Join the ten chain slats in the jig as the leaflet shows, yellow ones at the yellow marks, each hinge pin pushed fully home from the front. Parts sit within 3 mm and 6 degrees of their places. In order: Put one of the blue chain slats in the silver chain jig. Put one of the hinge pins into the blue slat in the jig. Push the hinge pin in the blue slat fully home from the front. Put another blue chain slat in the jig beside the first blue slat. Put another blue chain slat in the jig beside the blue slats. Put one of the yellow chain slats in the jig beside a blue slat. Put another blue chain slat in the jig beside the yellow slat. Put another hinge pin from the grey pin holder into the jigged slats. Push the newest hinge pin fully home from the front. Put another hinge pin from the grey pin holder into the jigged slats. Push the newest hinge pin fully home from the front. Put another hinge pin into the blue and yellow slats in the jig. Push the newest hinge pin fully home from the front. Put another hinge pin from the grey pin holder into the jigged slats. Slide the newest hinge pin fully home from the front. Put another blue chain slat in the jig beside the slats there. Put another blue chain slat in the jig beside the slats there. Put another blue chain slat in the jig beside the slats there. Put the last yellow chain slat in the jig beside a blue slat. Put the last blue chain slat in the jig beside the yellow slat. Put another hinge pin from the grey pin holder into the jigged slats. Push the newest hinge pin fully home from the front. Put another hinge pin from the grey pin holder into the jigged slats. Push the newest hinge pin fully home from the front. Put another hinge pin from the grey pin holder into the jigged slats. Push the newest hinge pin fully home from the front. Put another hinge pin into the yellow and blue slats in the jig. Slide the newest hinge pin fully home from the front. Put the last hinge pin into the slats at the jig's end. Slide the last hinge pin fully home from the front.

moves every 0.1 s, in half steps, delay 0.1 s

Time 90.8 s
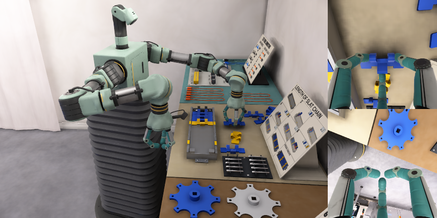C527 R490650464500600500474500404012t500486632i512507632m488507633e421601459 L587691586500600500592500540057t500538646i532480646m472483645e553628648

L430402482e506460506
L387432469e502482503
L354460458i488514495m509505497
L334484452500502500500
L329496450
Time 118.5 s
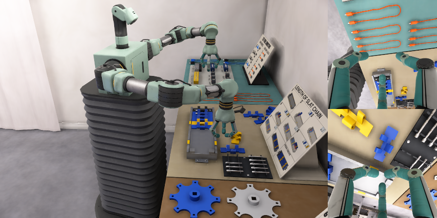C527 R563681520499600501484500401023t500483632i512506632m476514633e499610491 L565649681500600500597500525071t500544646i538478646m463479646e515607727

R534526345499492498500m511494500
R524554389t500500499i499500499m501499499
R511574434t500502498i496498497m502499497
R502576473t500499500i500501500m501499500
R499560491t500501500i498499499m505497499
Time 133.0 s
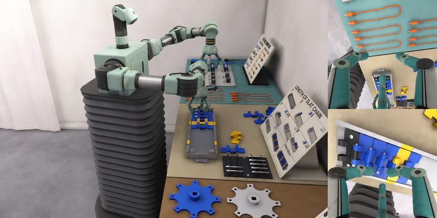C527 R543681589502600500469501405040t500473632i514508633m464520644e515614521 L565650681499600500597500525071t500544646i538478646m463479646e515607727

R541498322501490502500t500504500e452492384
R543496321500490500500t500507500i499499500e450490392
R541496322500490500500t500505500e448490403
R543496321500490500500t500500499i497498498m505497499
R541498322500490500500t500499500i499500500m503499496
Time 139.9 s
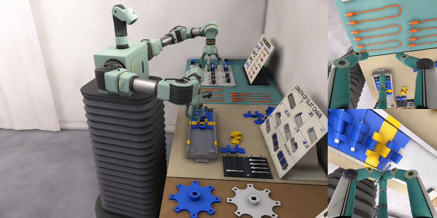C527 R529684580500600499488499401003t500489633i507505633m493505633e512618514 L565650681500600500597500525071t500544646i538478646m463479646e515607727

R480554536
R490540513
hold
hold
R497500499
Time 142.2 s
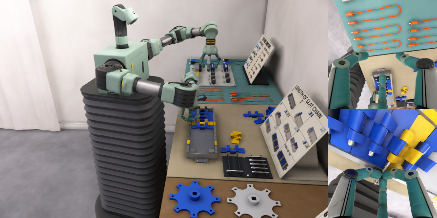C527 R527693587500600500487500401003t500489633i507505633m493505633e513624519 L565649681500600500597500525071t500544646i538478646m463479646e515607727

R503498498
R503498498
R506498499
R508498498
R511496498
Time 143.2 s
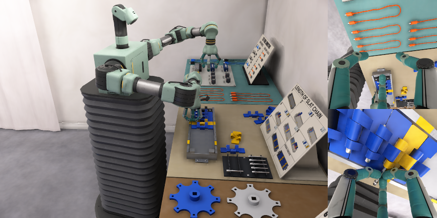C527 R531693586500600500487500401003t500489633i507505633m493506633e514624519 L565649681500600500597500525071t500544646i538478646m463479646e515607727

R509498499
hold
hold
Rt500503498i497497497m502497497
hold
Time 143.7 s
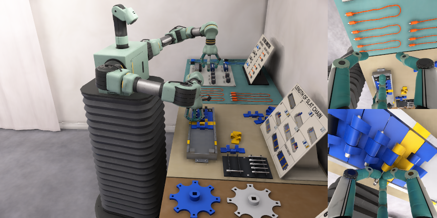C527 R533693586500600500487500401003t500489633i507505633m493506633e514623520 L565649681500600500597500525071t500544646i538478646m463479646e515607727

hold
R496498498t500502499i499498498m501498498
R494498499t500497500i504501499m496500499
R492500498t500492501i510504500m491504500
R488500500t500491501i511505500m489505500
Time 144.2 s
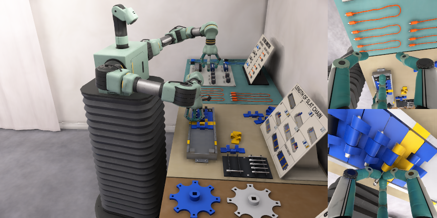C527 R532693586500600500487500401006t500487632i508506632m492506632e514623519 L565649681499600500597500525071t500544646i538478646m463479646e515607727

R487498498t500493500i510505501
R488494500i508504501
R490488499i507503501
R493484500i502501500
R493486500i499499500
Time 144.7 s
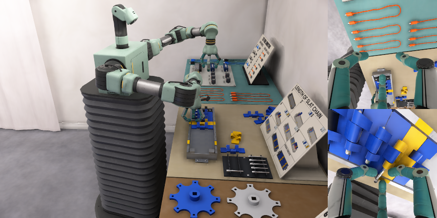C527 R531693586500600500487500401028t500479633i521512633m482511632e514623519 L565649681499600500597500525071t500544646i538478646m463479646e515607727

hold
Ri498499500
hold
hold
R498488501503504493500t500491500i507504500m492504500
R498478504503510486500t500487504i515509508m485508508
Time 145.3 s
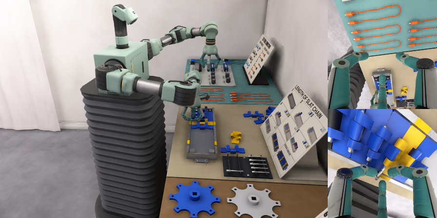C527 R530692587500600500487500401027t500478633i519511633m482511632e514622519 L565649681500600500597500525071t500544646i538478646m463479646e515607727

R495472508506514480500t500484509i516509510m484509511
R494474509506518475500t500489509
R492478510508520471500i505503504
R493480511509522469500t500498502
R493482511511520468500t500499501
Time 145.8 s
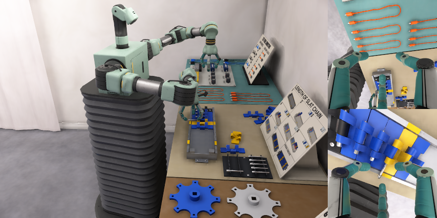C527 R530687588515599503477506403065t500461642i535520643m464520643e513621517 L565649681500600500597500525071t500544646i538478646m463479646e515607727

R494486509511518472500
R494490506507512481500t500499500
Rt500499500
R497500502502502496500
R497506499
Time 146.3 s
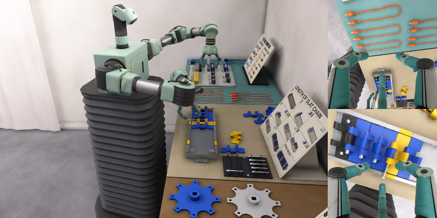C527 R530685590530595506469515406066t500459643i536520643m464520643e513622517 L565649681500600500597500525071t500544646i538478646m463479646e515607727

R497512499
R499514498
R506510499
R514504496
R520500497
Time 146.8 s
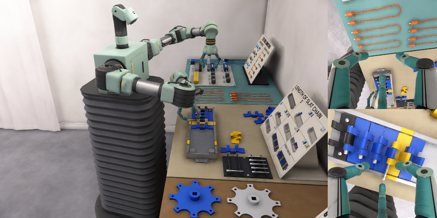C527 R531688590530595506470516406066t500459643i536520643m464520643e513624517 L565649681499600500597500525071t500544646i538478646m463479646e515607727

R523498495
R524498497
R524498497
R524498497
R524498497
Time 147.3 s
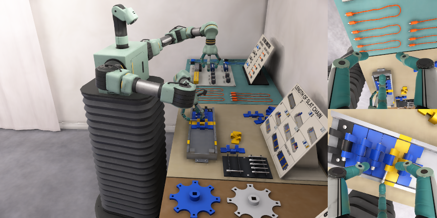C527 R536688590530595506470515406066t500459643i536520643m464520643e513623517 L565649681500600500597500525071t500544646i538478646m463479646e515607727

R524498497
R524500497
R524498497
R523498495
R517498497
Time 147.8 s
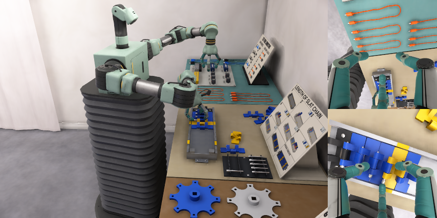C527 R541688589530595506470515406066t500459643i536520643m464520643e513623517 L565649681500600500597500525071t500544646i538478646m463479646e515607727

hold
hold
Rm503500500
Rm504499500
Rm505499500
R493490500t500505495i493496490m503499500
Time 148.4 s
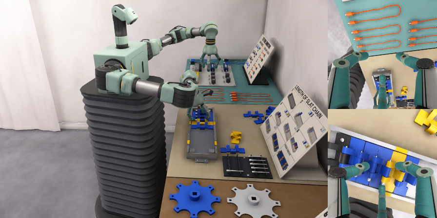C527 R543688589530595506469515406068t500459643i536520643m461521643e513623517 L565649681500600500597500525071t500544646i538478646m463479646e515607727

R481476500499500498500t500511491i490494490
R477462500497500511500t500512490i490494491e505478509
R481454500490500534500t500508494i491495497m502500500e512466523
R495458480489498551500i492495499
R512470443489496551500i489494500
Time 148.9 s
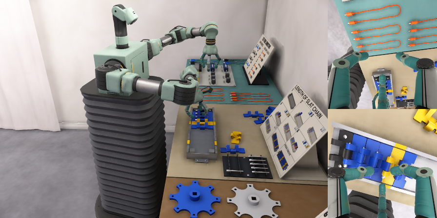C527 R540683589517598502468508406047t500472633i522512633m464521643e514619519 L565649681500600500597500525071t500544646i538478646m463479646e515607727

R526482397494494539500t500502500i490495500
R535492359497492523500t500503500i495497500
R539496335499492510500t500504500i497498499
R541498327499492503500t500504500
R542498324500490500500t500507500
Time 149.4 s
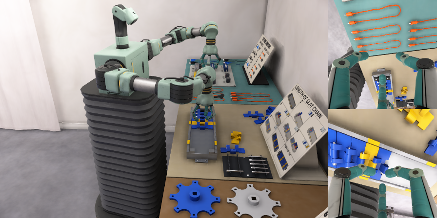C527 R546681563500600500472500404038t500476633i513508633m464521643e508614504 L565649680500600500597500525071t500544646i538478646m463479646e515607727

R543498326500490500500t500510500
R543498326499490498500t500499499i497499498m504498499
R543498326499490498500t500499500i499500500m503498496
R544496323499490498500t500501500m510494489
R543498321500490500500t500502500
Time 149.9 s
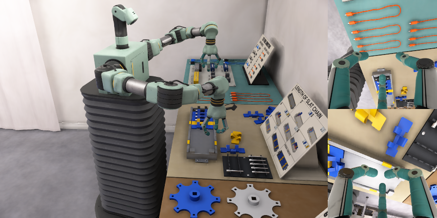C527 R555681529500600500479500402030t500481633i512507632m469518639e497611489 L565649681499600500597500525071t500544646i538478646m463479646e515607727

R543498321500490500500t500503500m508495494
R544498323499490498500t500502500m508496498
R542506331499490498500t500503500m511494499
R538518343499490498500t500503500m511494500
R527542376t500501499i498498499m501499499
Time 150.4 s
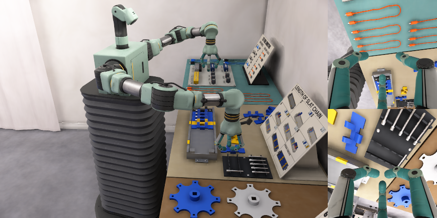C527 R564682495500600501485501401016t500485633i512507632m484510633e494611486 L565649681500600500597500525071t500544646i538478646m463479646e515607727

R516568422t500501500i501500500m502499500
R505576462t500500499i499499499m502499499
R501568486t500502499i497498498m506496498
R497546495t500499500i500500501m500499500
Rt500502500i498499499m501499499
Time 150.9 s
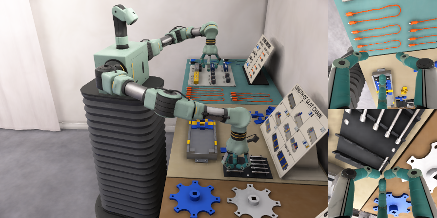C527 R566695485500600500487500401010t500487631i510506631m488507631e497619489 L565649681499600500597500525071t500544646i538478646m463479646e515607727

Rt500499501i502501501m500500501
Rt500500501i502501501
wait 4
R497496502
hold
hold
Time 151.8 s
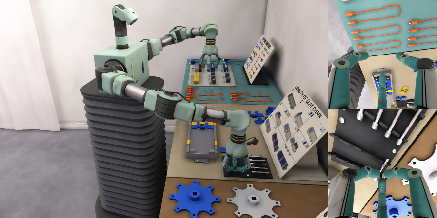C527 R566696485500600500487500401012t500486633i512507633m488507632e497620489 L565649681500600500597500525071t500544646i538478646m463479646e515607727

R496498500
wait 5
R496500500
R496504500
R496508500500498500500
R496512500
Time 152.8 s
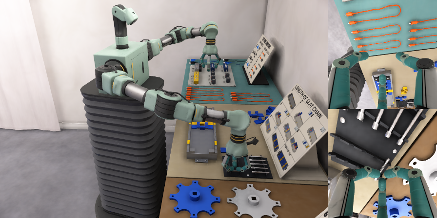C527 R566697485500600500487500401012t500486633i512507633m488507632e497621489 L565649681500600500597500525071t500544646i538478646m463479646e515607727

R496512500
R496514500
R496512498
R496512498
R496510498
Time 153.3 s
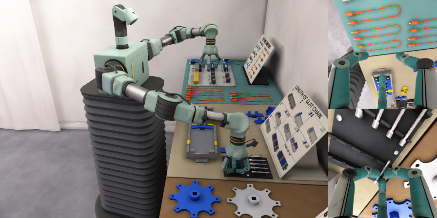C527 R566699485500600500488500401012t500486633i512507633m488507632e497623490 L565649681500600500597500525071t500544646i538478646m463479646e515607727

hold
hold
Rm500501502
hold
hold
Rt500505500i496498500m503499502
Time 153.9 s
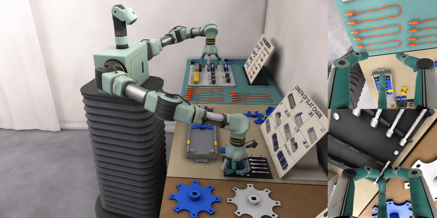C527 R566700485500600500488500401011t500486633i512507633m488506631e497623491 L565649681500600500597500525071t500544646i538478646m463479646e515607727

hold
Rt500500499i495497500m503498501
Rt500498500i495497500m503497501
Ri495497499m503497500
Ri496497499m504497500
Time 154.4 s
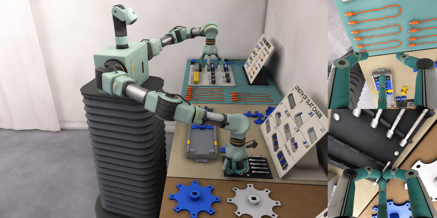C527 R566700485500600500488500401004t500487633i507504634m493505632e497623491 L565649681500600500597500525071t500544646i538478646m463479646e515607727

Ri499499499m500499500
Rt500503499i496497497m502498498
Rt500504498i495497496m504498497
Ri495497496
R496492500
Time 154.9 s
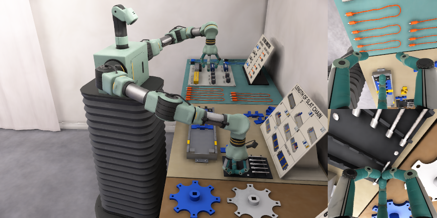C527 R566700485500600500488500401003t500487632i506504633m493505632e497623491 L565649681500600500597500525071t500544646i538478646m463479646e515607727

R496476500
R496448500
R495416503t500502499i497497497m502498498
R483406527
R466416568e472452470
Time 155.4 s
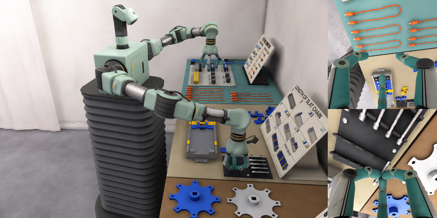C527 R566690486500600500488500401003t500487632i506504633m493505632e496616488 L565649681499600500597500525071t500544646i538478646m463479646e515607727

R447442608
R432468638
R424484652i496497497
R421492659m503497497
R422496663t500503498i495497496
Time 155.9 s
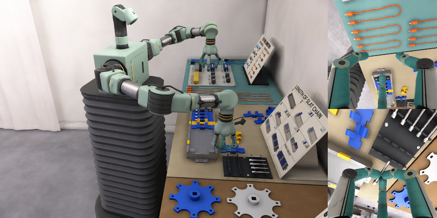C527 R554683511501600500488500401003t500487632i506504633m493505632e490611482 L565649681499600500597500525071t500544646i538478646m463479646e515607727

R423498662m504497497
R423498662m503497497
R422498660t500502499i497497497m502498498
R422498660
R421498661e556522569
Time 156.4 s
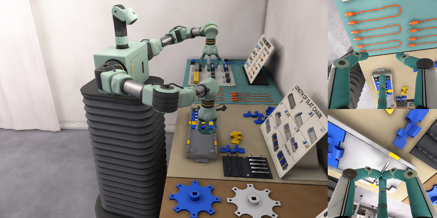C527 R540683543500600500488500401003t500487632i506504633m493505632e497613489 L565649681499600500597500525071t500544646i538478646m463479646e515607727

R422498660e562528586
R422498660
R430510642
R445536609
R463554570
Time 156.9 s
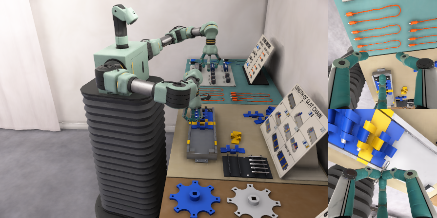C527 R527685573500600500488500401003t500487632i506504633m493505632e508618506 L565649681499600500597500525071t500544646i538478646m463479646e515607727

R480554536
R491540512
hold
hold
hold
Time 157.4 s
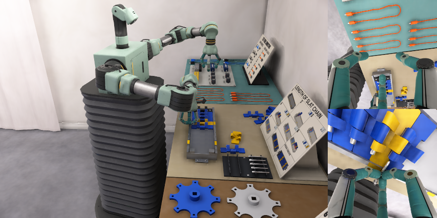C527 R525693578500600500488500401003t500487632i506504633m493505632e510624510 L565649681499600500597500525071t500544646i538478646m463479646e515607727

hold
hold
hold
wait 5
R499498498
R501500494
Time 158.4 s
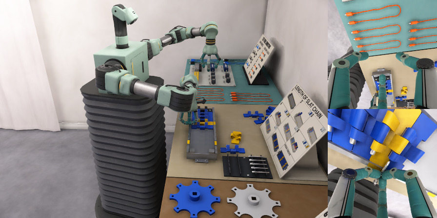C527 R525693578500600500488500401003t500487632i506504633m493505632e510624510 L565649681499600500597500525071t500544646i538478646m463479646e515607727

R503500493
R503500493
R502498496
R503498498
R503498498
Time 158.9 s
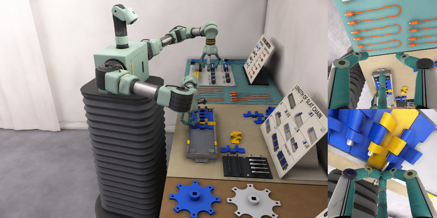C527 R526693577500600500488500401003t500487632i506504633m493505632e509624509 L565649681500600500597500525071t500544646i538478646m463479646e515607727

R504498500
R506498499
R508496498
R511496498
R512496497
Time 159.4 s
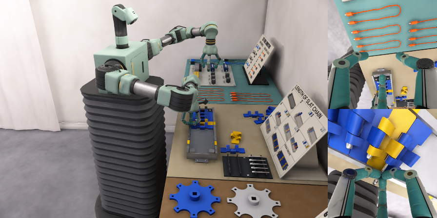C527 R527693577500600500488500401003t500487632i506504633m493505632e510624510 L565649681500600500597500525071t500544646i538478646m463479646e515607727

R512498497
R512498497
R512498497
R512498497
R511498498
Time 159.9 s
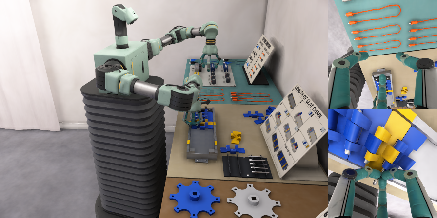C527 R530693577500600500488500401003t500487632i506504633m493505632e510623510 L565649681500600500597500525071t500544646i538478646m463479646e515607727

hold
hold
hold
R497498499
R494498499t500500499i501500498m499500499
R491500501t500495500i507504499m493503500
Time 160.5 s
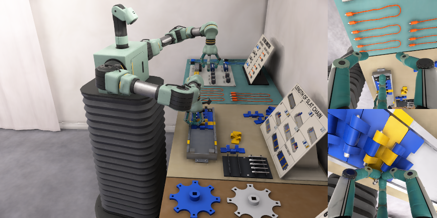C527 R531693577500600500488500401003t500487632i506504633m493505632e510623510 L565649681500600500597500525071t500544646i538478646m463479646e515607727

R488500500t500492501i512506500m489506501
R487498501t500493501i511506501
R487494498t500496500
R490488499i505502501
R492484498
